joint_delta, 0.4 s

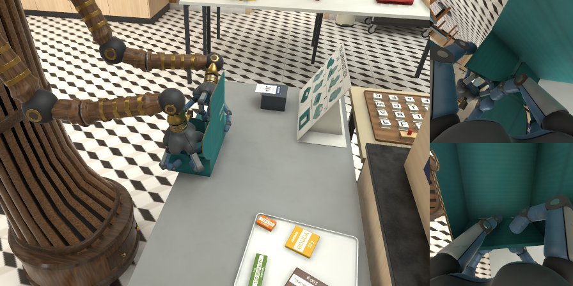R joints -18 14 8 86 6 -92 55, 665 -88 31, 11 16 -98, 71 -70 -3, 27, tips 0 -10 183, 34 0 132, -2 36 133, -38 1 135. L joints -4 17 20 71 47 -99 -104, 664 116 62, 4 -81 -58, 5 58 -81, 0, tips 0 -17 142, 88 11 177, 0 -35 132, -87 15 178. Torso joints 503. Base. Camera 967 -992 841, -18 78 -60, 97 22 0

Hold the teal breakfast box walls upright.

R491507483484442497516482t500516491i500500500m504496497r507497494 L502501501493501503494503t500505506i494502500m500501501r506502500 B500500500
